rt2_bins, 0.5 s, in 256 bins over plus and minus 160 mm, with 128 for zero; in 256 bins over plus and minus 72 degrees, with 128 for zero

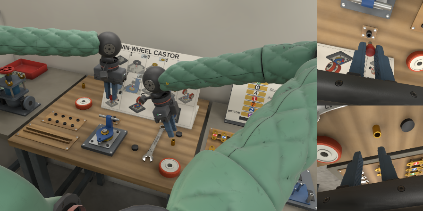R 668 -279 81, -9 -34 -94, 97 -23 -1, 27. L 776 -34 139, 1 0 -100, 23 97 0, 15. Base. Camera -45 -251 665, 83 3 -56, 8 -100 6

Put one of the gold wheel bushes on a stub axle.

0 138 124 109 115 131 128 193 39 137 134 128 128 128 234 128 128 128
